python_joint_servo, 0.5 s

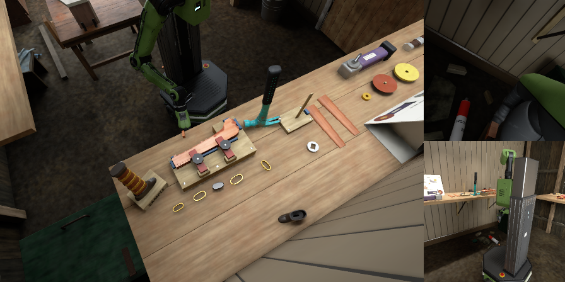R joints -19 28 108 -60 43, 379 -347 477, -2 -5 -100, 89 -47 0, 7, tips 15 32 124, 15 63 125, 6 45 63, -10 42 56. Torso joints 462. Base. Camera 943 -649 1623, -33 28 -90, 66 75 -1
arm.servo_j([-0.325, 0.493, 1.881, -1.042, 0.752])
arm.gripper.move(0.007)
arm.move_thumb(0.015, 0.032, 0.124)
arm.move_index(0.015, 0.063, 0.125)
arm.move_middle(0.006, 0.045, 0.063)
arm.move_ring(-0.010, 0.042, 0.056)
torso.move(0.462)
base.move(0.000, 0.000, 0.000)

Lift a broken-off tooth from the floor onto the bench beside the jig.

arm.servo_j([-0.319, 0.486, 1.855, -1.020, 0.744])
arm.gripper.move(0.000)
arm.move_thumb(0.016, 0.042, 0.121)
arm.move_index(0.017, 0.054, 0.123)
torso.move(0.520)
